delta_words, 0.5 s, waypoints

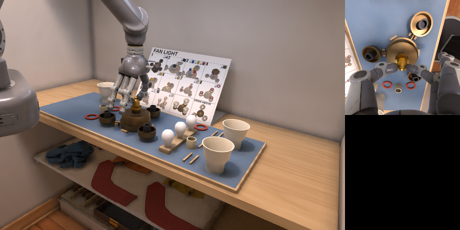R -121 321 911, 1 100 0, -57 0 -82, 19, tips 0 -23 158, 30 99 175, 0 19 161, -30 95 176. Base. Camera 440, 2 38 93, 100 -6 0

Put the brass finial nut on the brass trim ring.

R right 3 down 1 near 1 ccw 28 open 11t500495500i500501500m500505500r500501500
